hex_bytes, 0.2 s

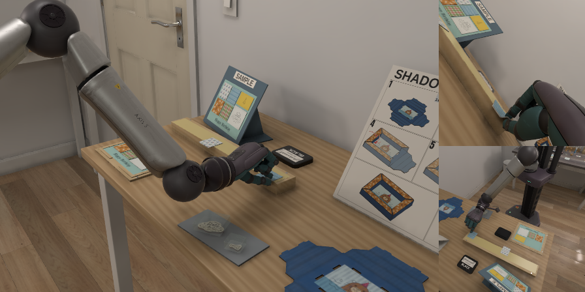R 95 491 883, 64 70 31, 38 -64 67, 0, tips 15 37 125, 17 51 125, 6 43 73, -10 40 65, -21 39 59. Base. Camera 533, -1 43 90, 100 2 0

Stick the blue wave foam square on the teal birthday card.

8278257F79127156F1FFF8188977A78187867B58008007F38008007F380C8007EF800800800
